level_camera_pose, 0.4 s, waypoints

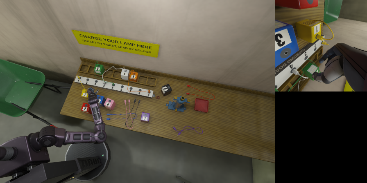R -380 1215 501, 33 58 74, -95 22 24, 17, tips 12 19 104, 13 60 105, 6 37 62, -8 34 55, -18 33 50. Base. Camera 1387, -1 93 37, 100 1 0
R405804375533558574405522524017t500500500i500500500m500500500r500500500l500500500 B500500500

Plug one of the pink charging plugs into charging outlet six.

R408806373519563575402517510017i500501500r500499500 B500501500
